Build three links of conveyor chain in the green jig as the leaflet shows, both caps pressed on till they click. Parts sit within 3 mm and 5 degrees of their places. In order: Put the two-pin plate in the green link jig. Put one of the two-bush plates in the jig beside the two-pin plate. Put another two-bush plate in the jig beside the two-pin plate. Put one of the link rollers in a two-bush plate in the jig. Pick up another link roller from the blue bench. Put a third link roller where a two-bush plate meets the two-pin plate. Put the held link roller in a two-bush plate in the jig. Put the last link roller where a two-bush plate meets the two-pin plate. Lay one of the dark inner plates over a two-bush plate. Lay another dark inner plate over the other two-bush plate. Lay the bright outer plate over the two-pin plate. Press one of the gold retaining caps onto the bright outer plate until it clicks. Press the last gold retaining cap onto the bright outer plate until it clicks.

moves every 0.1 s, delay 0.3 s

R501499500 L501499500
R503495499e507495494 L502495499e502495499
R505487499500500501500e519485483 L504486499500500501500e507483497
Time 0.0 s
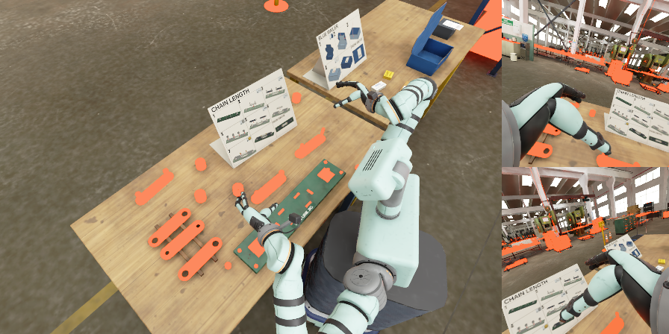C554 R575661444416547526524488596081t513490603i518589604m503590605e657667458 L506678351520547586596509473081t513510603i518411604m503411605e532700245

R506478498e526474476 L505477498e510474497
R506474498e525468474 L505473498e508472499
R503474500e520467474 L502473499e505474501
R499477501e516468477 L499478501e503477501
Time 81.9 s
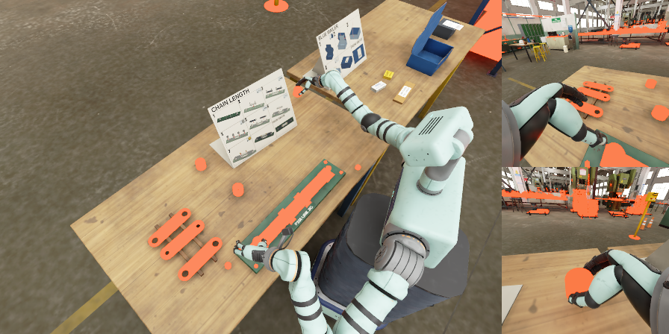C554 R566747557437577486479500598039t512512604i518564605m503563606e640734483 L501716335493577564599500511067t513500605i518421606m503421606e558733262

R507490448500491500500
R507491448499491500500
R506491448499491500500
R505491448499490500500t505538487
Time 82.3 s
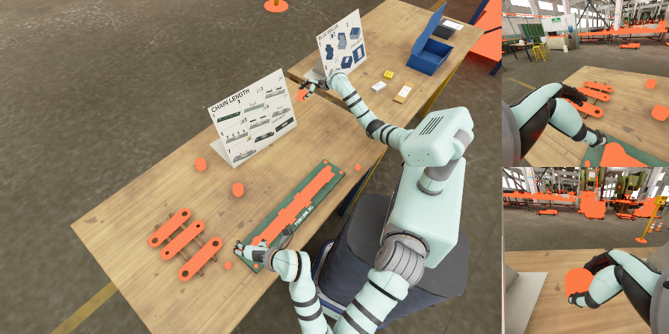C554 R568740537439577481469499595039t512511604i518564605m503563606e651745478 L501716335493577564599500511067t513500605i518421606m503421606e558733262

R503491448499490500500
R502490448499490500500e507507494
R500490447499490500500e503506495
R498490448499490500500e501503497
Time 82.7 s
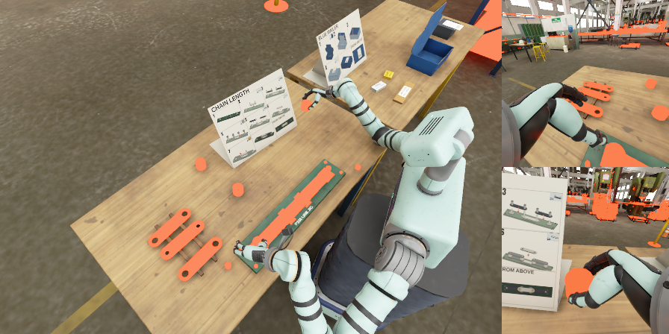C554 R570738517442577474459499591039t512511604i518564605m503563606e656749475 L501716335493577564599500511067t513500605i518421606m503421606e558733262

R501497499500500500500
hold
hold
hold
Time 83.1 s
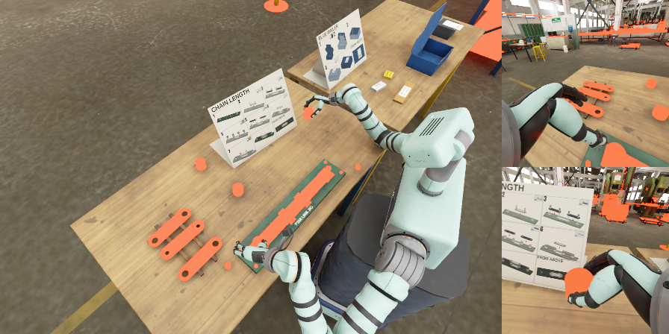C554 R571736503444577469451499587039t513511604i518564605m503562606e658751473 L501717334493576564599500511067t513500605i518421606m503421606e558733262

hold
Re502498502
Re513489509
Re522480516
R502497500e525475518
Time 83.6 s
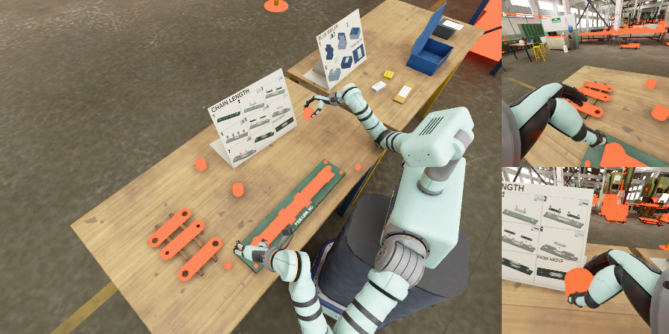C554 R571735503444577470452499588039t513511604i518564605m503562606e659750473 L501716335493577564599500511067t513500605i518421606m503421606e558733262

Re523473517
Re516480512
hold
hold
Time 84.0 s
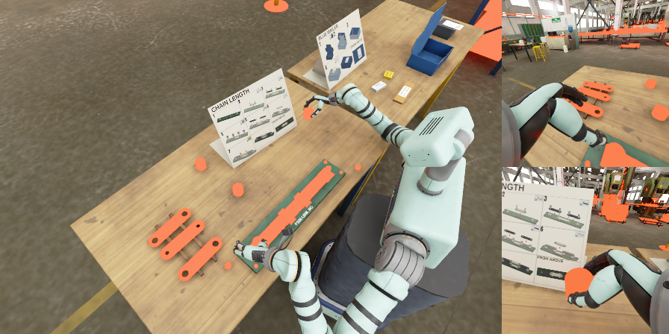C554 R571735503444577470452499588039t513511604i518564605m503562606e669740480 L501716335493577564599500511067t513500605i518421606m503421606e558733262

hold
hold
R502494494500497500500 L493501501
R503491488499493500500 L482505503
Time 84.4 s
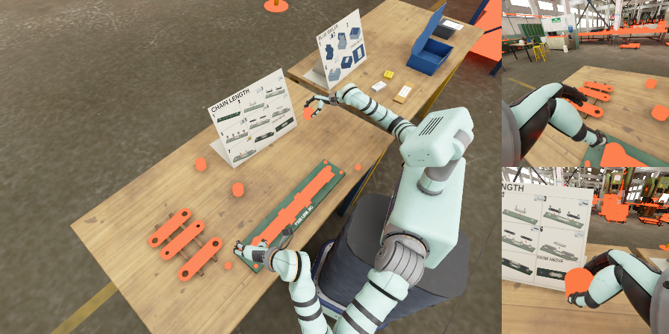C554 R571735503444577470452499588039t513511604i518564605m503562606e671738482 L501716335493577564599500511067t513500605i518421606m503421606e558733262

R504487483499490500500 L470509504
R505484479499487500500 L460512506e484510525
R507483479499486500500 L455513507e482510530
R507484480500486501500 L454514507e482507530
